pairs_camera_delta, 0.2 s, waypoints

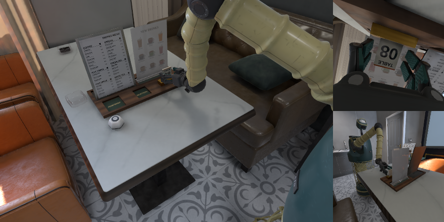R 14 -194 1179, -53 -30 80, -82 41 -39, 76. Base. Camera 718, -2 -74 -67

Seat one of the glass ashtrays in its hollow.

position x=+14 y=+8 z=-22 rotation rx=+0.0 ry=-0.1 rz=+0.2 grip=+36 | base forward=+0 left=+0 turn_left=+0.0
